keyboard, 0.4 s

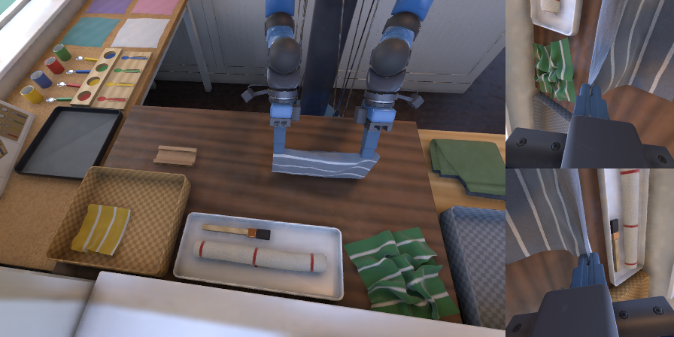R 35 552 369, -6 83 -55, -10 -56 -83, 3. L 258 552 344, -6 83 -55, 9 56 83, 3. Base. Camera 1540, -6 87 49, 100 6 0

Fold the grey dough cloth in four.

R> a4 f28 s31 i2 x1 L> a4 f28 s31 i2 x1
